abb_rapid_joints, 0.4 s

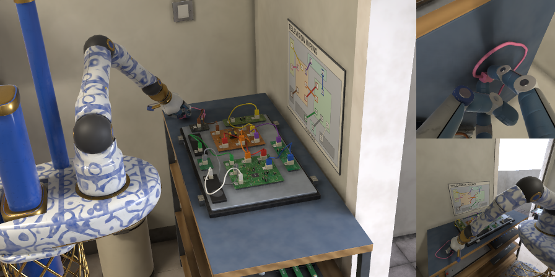R joints -84 62 -27 85 0 2 35, 400 586 19, 50 41 -76, 56 51 65, 19, tips 0 28 102, 13 4 150, -10 2 148. Torso joints 590. Base. Camera 120 -1457 1053, 15 86 -49, 98 -21 -6
MoveAbsJ [-83.6,61.6,-26.7,85.3,0.2,2.0,35.3], vmax, fine, tool0;
g_MoveTo 18.7;
Set_thumb [0.0,28.0,102.3];
Set_index [13.3,3.7,149.7];
Set_middle [-10.1,1.7,148.1];
Set_torso [589.7];
Set_base [0.0,0.0,0.0];

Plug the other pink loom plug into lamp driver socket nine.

MoveAbsJ [-83.5,62.3,-26.6,85.0,0.4,1.5,35.5], vmax, fine, tool0;
g_MoveTo 3.8;
Set_thumb [0.0,28.1,102.2];
Set_index [0.2,0.7,144.4];
Set_middle [2.8,0.5,142.5];
Set_base [0.0,-0.1,0.0];
